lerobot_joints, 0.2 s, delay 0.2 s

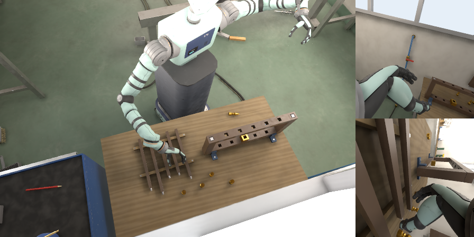R joints 3 51 9 97 95 -57 -80, 496 -445 58, 66 -25 -71, 34 94 -1, 56, tips 13 5 105, 18 73 105, 3 74 105. L joints -3 71 46 114 129 -78 74, 408 387 384, 22 -84 -50, -97 -26 0, 56, tips 13 -5 104, 18 -74 106, 4 -74 105. Torso joints 248. Base. Camera 710 -614 1224, -33 26 -91, 60 80 1
{"right_j1.pos": 3.5, "right_j2.pos": 50.9, "right_j3.pos": 8.7, "right_j4.pos": 96.5, "right_j5.pos": 95.3, "right_j6.pos": -56.9, "right_j7.pos": -79.6, "right_grip.pos": 69, "right_thumb_x.pos": 12.7, "right_thumb_y.pos": 5.1, "right_thumb_z.pos": 104.7, "right_index_x.pos": 17.9, "right_index_y.pos": 73.4, "right_index_z.pos": 105.3, "right_middle_x.pos": 3.1, "right_middle_y.pos": 73.5, "right_middle_z.pos": 105.3, "left_j1.pos": -3.1, "left_j2.pos": 71.2, "left_j3.pos": 45.6, "left_j4.pos": 113.7, "left_j5.pos": 129.1, "left_j6.pos": -77.5, "left_j7.pos": 74.0, "left_grip.pos": 70, "left_thumb_x.pos": 12.6, "left_thumb_y.pos": -4.9, "left_thumb_z.pos": 104.4, "left_index_x.pos": 18.1, "left_index_y.pos": -74.0, "left_index_z.pos": 105.8, "left_middle_x.pos": 3.6, "left_middle_y.pos": -73.8, "left_middle_z.pos": 105.3, "t1.pos": 248.4, "forward.pos": 0.0, "left.pos": 0.0, "turn_left.pos": 0.0}

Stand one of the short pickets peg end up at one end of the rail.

{"right_j1.pos": 5.2, "right_j2.pos": 49.5, "right_j3.pos": 7.9, "right_j4.pos": 93.4, "right_j5.pos": 95.5, "right_j6.pos": -56.4, "right_j7.pos": -82.6, "right_grip.pos": 48, "right_thumb_x.pos": 12.7, "right_thumb_y.pos": 15.0, "right_thumb_z.pos": 104.7, "right_index_x.pos": 17.9, "right_index_y.pos": 62.4, "right_index_z.pos": 105.3, "right_middle_x.pos": 3.2, "right_middle_y.pos": 62.5, "right_middle_z.pos": 105.3, "left_j1.pos": -3.0, "left_j2.pos": 71.2, "left_j3.pos": 45.5, "left_j4.pos": 113.7, "left_j5.pos": 129.1, "left_j6.pos": -77.5, "left_j7.pos": 74.0, "left_grip.pos": 70, "left_thumb_x.pos": 12.6, "left_thumb_y.pos": -5.2, "left_thumb_z.pos": 104.4, "left_index_x.pos": 18.1, "left_index_y.pos": -73.8, "left_index_z.pos": 105.8, "left_middle_x.pos": 3.6, "left_middle_y.pos": -73.6, "left_middle_z.pos": 105.3, "t1.pos": 248.4, "forward.pos": 0.0, "left.pos": -0.1, "turn_left.pos": 0.0}
